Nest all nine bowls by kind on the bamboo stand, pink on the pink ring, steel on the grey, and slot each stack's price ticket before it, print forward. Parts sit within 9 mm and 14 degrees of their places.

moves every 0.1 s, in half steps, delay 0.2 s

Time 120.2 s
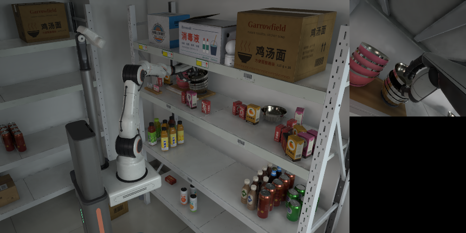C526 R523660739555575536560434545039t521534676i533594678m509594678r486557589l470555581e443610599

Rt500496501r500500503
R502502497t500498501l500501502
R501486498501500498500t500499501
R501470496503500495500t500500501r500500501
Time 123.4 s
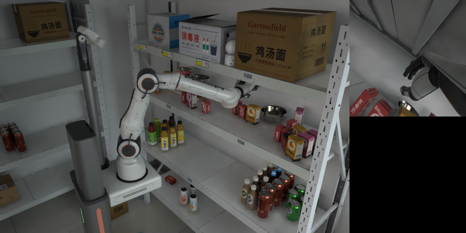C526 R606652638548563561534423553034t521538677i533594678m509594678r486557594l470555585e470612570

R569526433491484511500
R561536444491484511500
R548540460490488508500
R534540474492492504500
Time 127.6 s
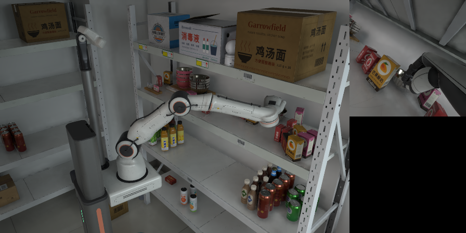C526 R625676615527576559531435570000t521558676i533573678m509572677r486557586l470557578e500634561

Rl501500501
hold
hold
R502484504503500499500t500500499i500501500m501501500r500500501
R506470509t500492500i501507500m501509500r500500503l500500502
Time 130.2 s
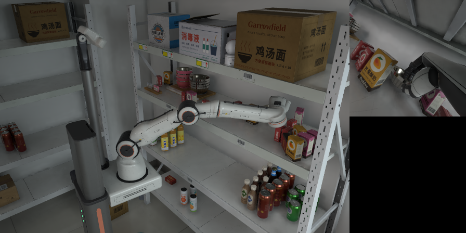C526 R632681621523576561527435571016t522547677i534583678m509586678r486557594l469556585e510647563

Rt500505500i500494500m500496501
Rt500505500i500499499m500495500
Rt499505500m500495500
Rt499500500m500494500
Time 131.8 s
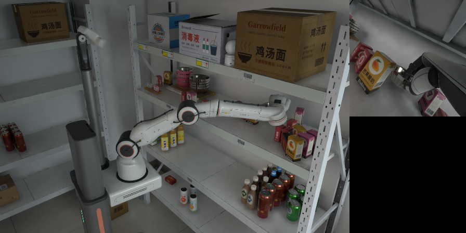C526 R633677621523576560528435571001t521555676i534577678m509579678r486558583l470558576e510647563

R497494501501500498500
R497496501r499502498
hold
hold
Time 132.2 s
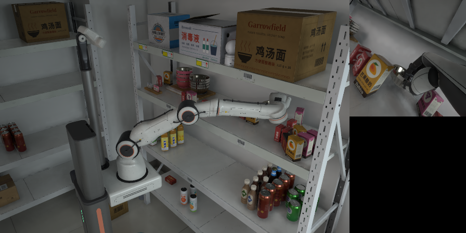C526 R633675621524576560527435571001t521555676i534577678m509579678r486559580l469559573e510647563

R492480504501502498500
R486462510504504498500
R473448523505506496500
R465446534506506494500
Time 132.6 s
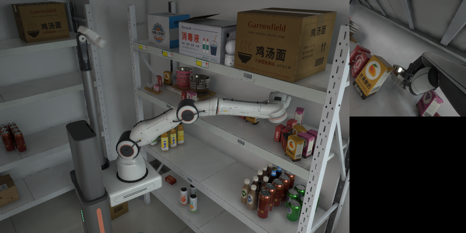C526 R632672622525575561528434570001t521555676i534577678m509579678r485560580l469559573e507643564

R452446550507510493500
R440456558509512494500
R427462569510514492500
R422472573510514492500
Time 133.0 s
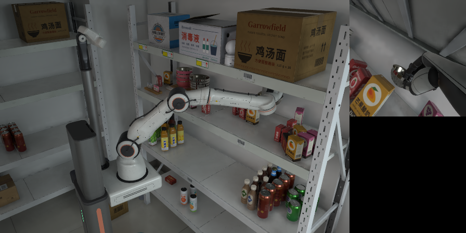C526 R623661632533570563530429564001t521555676i534577678m509579678r485560580l469559573e493627568

R421480575510512492500m499492496r500501499
R420484574510512492500
R420486574507510493500
R420488574506510494500
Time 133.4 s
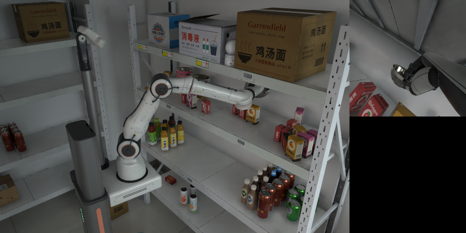C526 R607656648544563564532422554001t521555676i534577678m509579678r486561579l469559573e473613573

R422490573508510496500
R421490575508508496500
R421488575506508494500
R421488575505508496500
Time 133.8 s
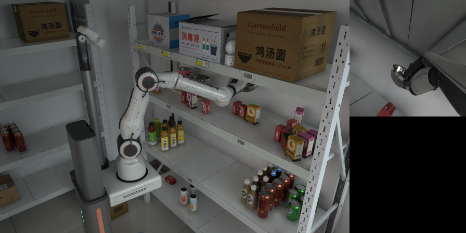C526 R591653665552557564532418547001t521555676i534577678m509579678r486561579l469559572e458608576

R424488574505506496500
R424488574505506496500
R424486574505504496500
R424486574505504496500
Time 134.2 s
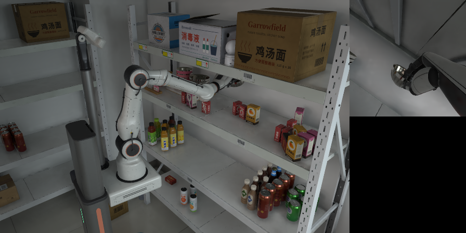C526 R575651682557554562533416542001t521555676i534577678m509579678r486561579l469559572e448605576

R427486574506504499500
R426488576504504501500
R426488576503504499500
R427488577
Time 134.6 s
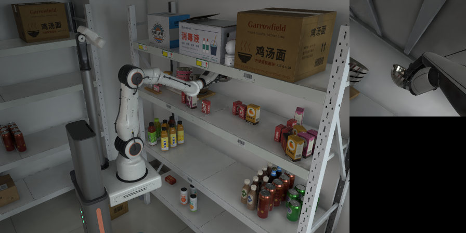C526 R559649698560551561534414539001t521555676i534577678m509579678r486561579l469559572e443605577

R429488575500502500500
R429490575501504503500
R429492575499504504500
R431496574496504507500
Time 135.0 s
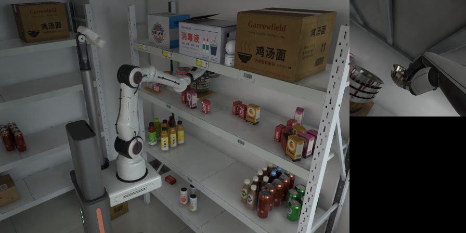C526 R543647716562552559536414537001t521555676i534577678m509579678r486561579l469559572e442605580

R439498567492504509500
R446502560488504514500
R459506547487504516500
R468512537486504517500
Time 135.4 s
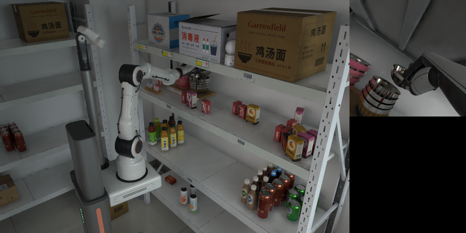C526 R530648731560560553543420541001t521555676i534577678m509579678r486561579l469559572e442606587

R480522523487502516500
R488530514489502512500
R498528503493502507500
R499522497497500505500
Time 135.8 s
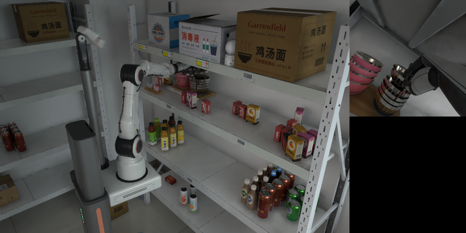C526 R525654737553571545554430547001t521555676i534577678m509579678r486561579l469559572e442608592

R501510496
R501506496
hold
Rt503514496
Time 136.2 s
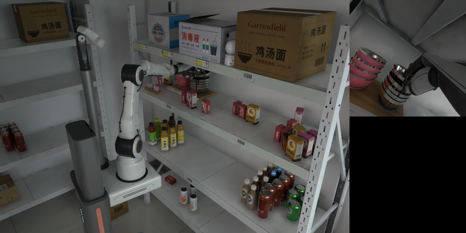C526 R525656737552573544555432548001t522556676i534577678m509579678r486561579l469559572e443608593

R501504498497502501500t502511497i499494498m499493497
R501500498t501504499i499498499m500497499
R501496498500500500500t500499500i499500500m500501500
R502496497t500498500i500501500
R501494496t500498500i500501500m500502500
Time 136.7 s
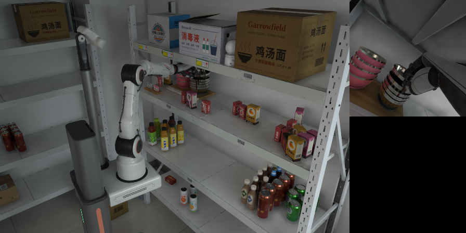C526 R525656737552574543556433549002t522556676i534578678m509579678r486561579l469559572e443608593

Rt500497500i500502500
R499492497t499494500i500505499m500505499r500499501l500499501
R498486496503500495500t499487500i500511499m500510500r500500505l501497504
R494478494508500491500t499482500i500513500m500512500r500498505l501496505
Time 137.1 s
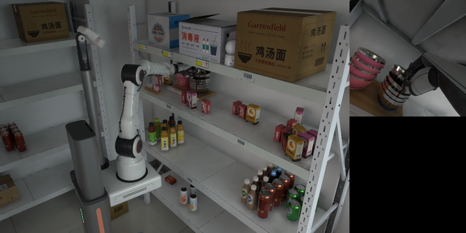C526 R525655737552574543556433549006t522554676i534581678m509582678r486561579l469559572e443608593

R490472493509500489500t500483500r500497509l501498507
R489470495509500489500t500489500r500500506
R476482501506498494500t500499500r500500505l501500503
R461494505503496502500t500505500r500500503l501500502
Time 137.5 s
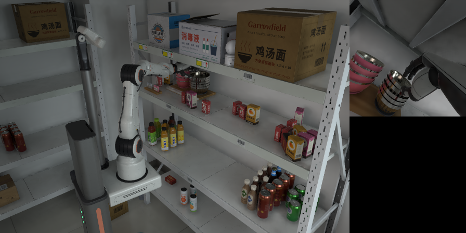C526 R524650737556568547551427545039t521534676i534594678m509594678r486558588l469556579e442607591

R443502510500496507500t500506500r500498504l501500502
R427510512499496509500t500504500r500500503l500500503
R415516516497494512500r500500502
R406522519496492514500r500500501
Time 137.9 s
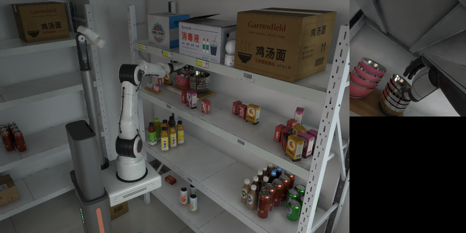C526 R514650739554568550551427545036t521537676i534594678m509594678r486557593l470556583e439607590

R403522520496492514500
R400526520496492517500
R402528521495492518500
R405530521495492518500
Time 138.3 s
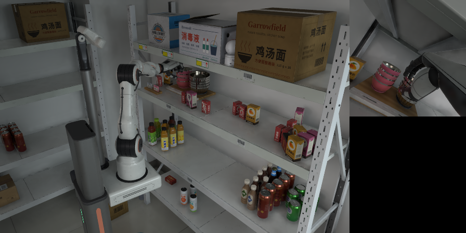C526 R493655744544574551556433549035t521538676i534594678m509594678r486557594l469555584e436607591

R404532522495492518500
R406534522494492520500
R413542519492492519500
R424548517494494516500
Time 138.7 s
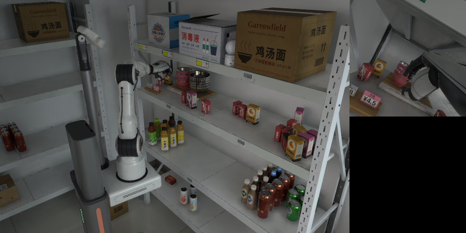C526 R471663749531581550562443554035t521538676i534594678m509594678r486557594l469555584e434608594

R441550513494496513500
R458550508496496509500
R478540504498498506500
R487530501499498504500
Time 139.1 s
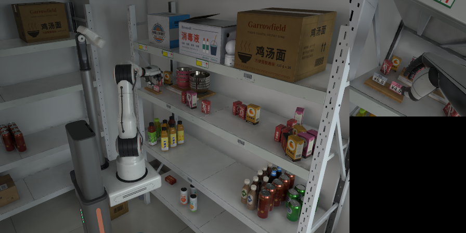C526 R455674753521586547565452559035t521538676i534594678m509594678r486557594l469555584e431610599

R496514499
R499506497499500502500
hold
hold
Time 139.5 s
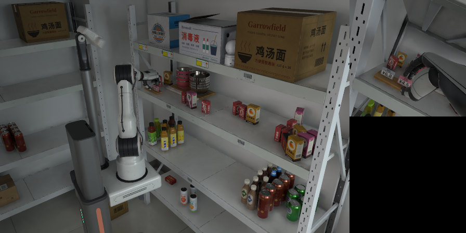C526 R452679754519587546566454560035t521538676i534594678m509594678r486557594l469555584e431610601

hold
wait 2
R503498495
R504498493
hold
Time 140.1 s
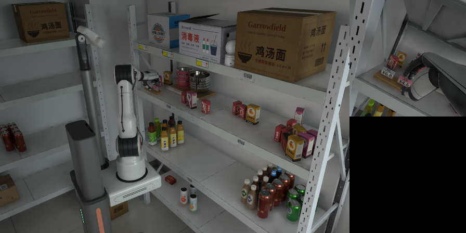C526 R453680753518587546566454560035t521538676i534594678m509594678r486557594l469555584e431610601

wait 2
Rt498506501i498504500m498504499
Rt500514498
Rt501515497i498504500m498504500
Rt502516496i498505500m498505501
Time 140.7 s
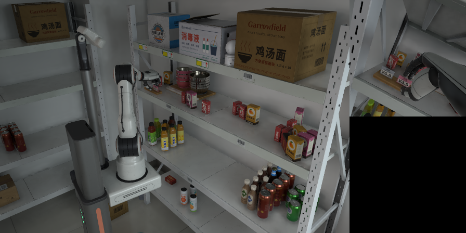C526 R453680753518587546566454560034t520541677i532597678m508596677r486557594l469555584e431610601

Rt502513497i498505500m498506501
Rt502511497i499505500m499505500
Rt502511497i500505500m500505500
Rt502511497i500505500m500505500
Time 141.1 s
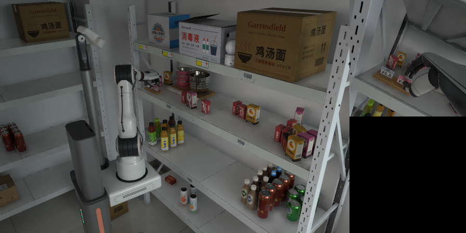C526 R453680753518587546566454560021t522560673i530603678m506603678r486557594l469555584e431610601

Rt502510497i500505500m500505500
Rt502510497
Rt502508497
Rt501505498
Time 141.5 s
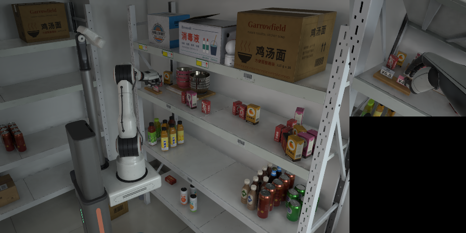C526 R453680753518587546566454560014t525573669i530609678m506609678r486557594l469555584e431610601

hold
R500502500
R498504503
R498508503
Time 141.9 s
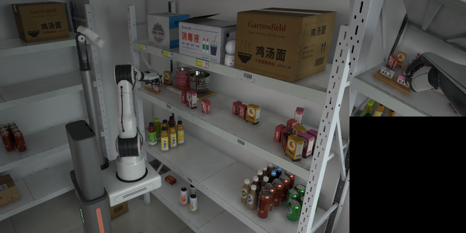C526 R453680753518587546566454560009t526580666i530610678m506610678r486557594l469555584e431610601

R498508499
R499510497
R499510497
R501510498
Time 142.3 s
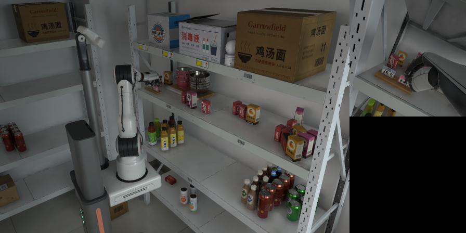C526 R452682754518587546566454560009t526580666i530610678m506610678r486557594l469555584e431611602

R502508497
R502508497
R499510497
R501510498
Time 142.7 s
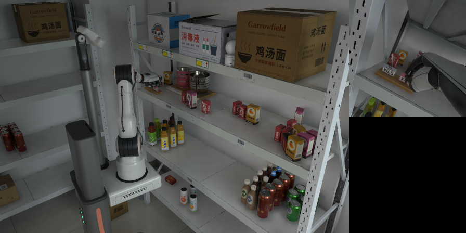C526 R453684754518587546566454560009t526580666i530610678m506610678r486557594l469555584e431611603

R503510499
R504506501
R504502501
hold
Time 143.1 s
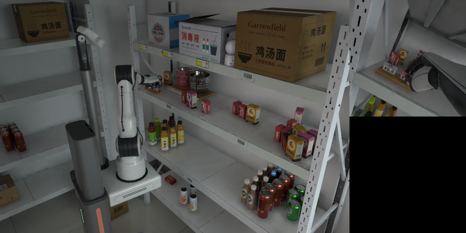C526 R453687754518587546566454560009t526580666i530610678m506610678r486557594l469555584e431611604

hold
Ri500498500m500498500
Ri501496501m500496501
Ri502496501
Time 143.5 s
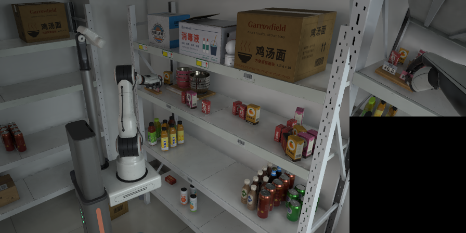C526 R453687755518587546566454560008t526580666i530609678m506609678r486557594l469555584e431612604

Ri502496501m500496501
Ri501496501m500495501
Ri500496501m500495500
Ri500496501m500494500
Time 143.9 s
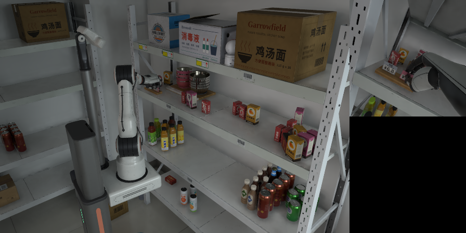C526 R453687755518587546566454560003t526580666i532604679m506604679r486557594l469555584e431612604

Ri500496500m500494499
Ri500494500m500494499
Ri500494499m500495499
Ri499494499
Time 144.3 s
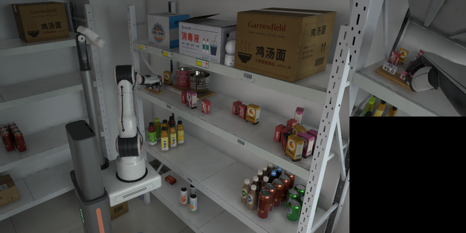C526 R453687755518587546566454560000t526580666i532599680m506597679r486557594l469555584e431612604

Rt500501499i499493499m500495499
Rt500502499m500494498
Rt500503499m500494498
R499500497500498500500
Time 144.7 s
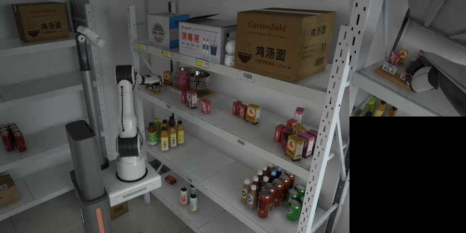C526 R453687755518587546566454560000t526578667i531596680m506593678r486557594l469555584e431612604

Rt500505499
R501500498500500500500
R501498498
R499492497
